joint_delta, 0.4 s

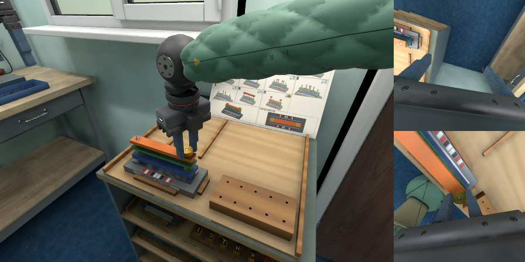R joints 122 29 -111 115 -67 75 18, 640 -3 126, 0 0 -100, 86 -51 0, 27. L joints -8 128 26 114 130 -87 34, 589 404 325, 0 0 -100, 0 100 0, 110. Torso joints 475. Base. Camera 309 -170 431, 76 32 -56, 37 -93 -3

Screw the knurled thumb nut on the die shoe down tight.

R557476436499541451963488 L500500500499501499499500 T498
